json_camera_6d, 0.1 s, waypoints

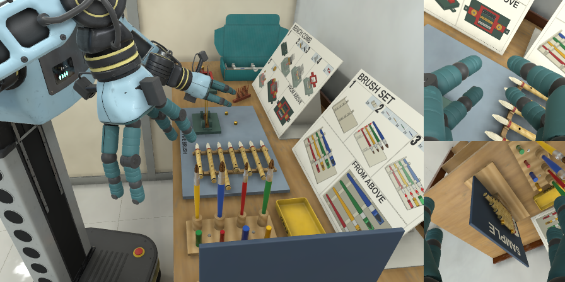R -79 26 446, 24 82 52, 46 -57 68, 112, tips 19 -66 131, 19 66 131, -19 66 131, -19 -66 131. L 40 -129 919, 80 24 54, 49 25 -84, 24, tips 19 20 131, 19 -20 131, -19 -20 131, -19 20 131. Base. Camera 583, 2 -82 -57
{"right": {"position": [-0.079, 0.026, 0.446], "rotation": [-0.855, -0.077, 0.513, 0.460, -0.571, 0.680], "gripper": 0.112, "thumb": [0.019, -0.066, 0.131], "index": [0.019, 0.066, 0.131], "middle": [-0.019, 0.066, 0.131], "ring": [-0.019, -0.066, 0.131]}, "left": {"position": [0.040, -0.129, 0.919], "rotation": [0.335, -0.939, -0.079, 0.492, 0.246, -0.835], "gripper": 0.024, "thumb": [0.019, 0.020, 0.131], "index": [0.019, -0.020, 0.131], "middle": [-0.019, -0.020, 0.131], "ring": [-0.019, 0.020, 0.131]}, "base": [0.000, 0.000, 0.000]}

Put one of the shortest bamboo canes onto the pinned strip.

{"right": {"position": [-0.079, 0.026, 0.446], "rotation": [-0.855, -0.077, 0.513, 0.460, -0.571, 0.680], "gripper": 0.112, "thumb": [0.019, -0.066, 0.131], "index": [0.019, 0.066, 0.131], "middle": [-0.019, 0.066, 0.131], "ring": [-0.019, -0.066, 0.131]}, "left": {"position": [0.051, -0.083, 0.886], "rotation": [0.539, -0.827, 0.160, 0.564, 0.213, -0.798], "gripper": 0.024, "thumb": [0.019, 0.019, 0.131], "index": [0.019, -0.020, 0.131], "middle": [-0.019, -0.020, 0.131], "ring": [-0.019, 0.020, 0.131]}, "base": [0.000, 0.000, 0.000]}
